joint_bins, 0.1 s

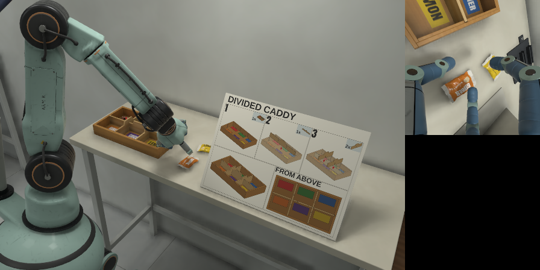R joints 42 -6 140 76 40 -58, 345 -141 916, 60 17 -78, 61 -73 31, 58, tips 0 -37 147, 32 19 146, -32 19 146. Torso joints 150. Base. Camera -459 -827 1647, 67 50 -55, 60 -80 1

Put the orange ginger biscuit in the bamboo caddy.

131 132 131 145 129 113 104 128 128 128 128 128 128 128 128 128 128 128 128 128
